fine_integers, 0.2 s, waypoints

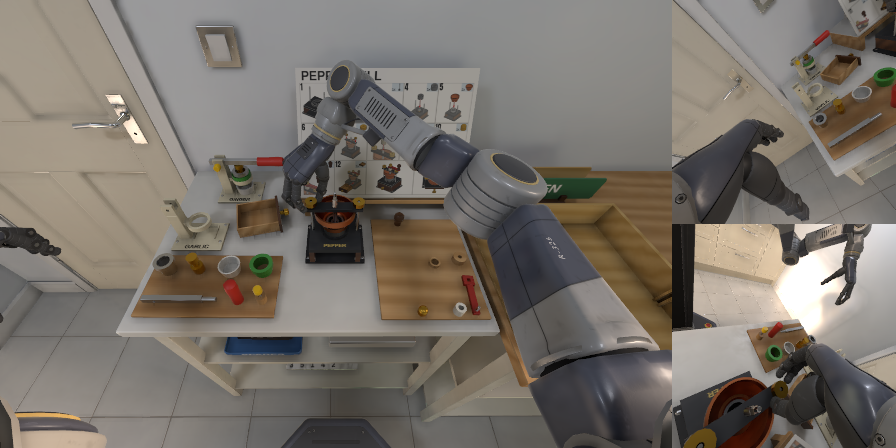R 547 59 155, 0 -1 -100, -57 82 0, 27, tips 15 26 124, 24 68 126, 6 67 125, -10 40 66, -22 39 60. L 328 479 197, 0 0 -100, -100 0 0, 96, tips 15 12 123, 21 -106 124, 4 -106 125, -13 -107 122, -28 -104 102. Base. Head 0 49. Camera 112 2 578, 66 0 -75, 0 -100 0
54697,5866,15524,9390,-29937,94,2700,1491,2567,12433,2431,6789,12575,648,6745,12479,-976,4004,6562,-2162,3913,5992,32812,47934,19673,22200,-22180,-7,9600,1503,1205,12306,2109,-10569,12422,400,-10623,12529,-1253,-10689,12155,-2813,-10438,10221,0,0,0,20,8497

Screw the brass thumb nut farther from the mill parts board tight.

54729,5840,15546,10343,-29694,278,2646,1467,2562,12424,2428,6785,12576,648,6816,12535,-979,3982,6477,-2145,3911,5996,32805,47923,19672,22207,-22189,-1,9600,1503,1205,12306,2109,-10569,12422,400,-10623,12529,-1253,-10689,12155,-2813,-10438,10222,1,1,1,47,8494
